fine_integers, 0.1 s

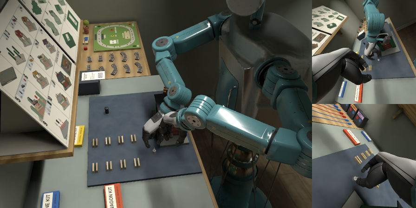R 443 116 59, 4 0 -100, 96 26 4, 13, tips 15 27 124, 16 67 126, 6 43 74. L 397 264 212, 3 -5 -100, -50 86 -6, 25, tips 15 -27 124, 21 -67 126, 4 -67 125. Base. Camera 562 1007 915, -12 -80 -60, -99 15 -1
44291,11560,5913,18918,24740,366,1337,1476,2670,12442,1556,6670,12586,643,4344,7425,39672,26434,21186,-8194,30201,-876,2491,1469,-2678,12405,2116,-6657,12552,393,-6681,12536,0,0,0

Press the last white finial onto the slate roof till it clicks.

44153,11519,4714,18922,24752,461,1346,1494,2689,12440,1543,6635,12583,637,4334,7423,39661,26421,21170,-8195,30202,-875,2516,1482,-2652,12409,2119,-6662,12551,395,-6687,12533,-4,-1,0
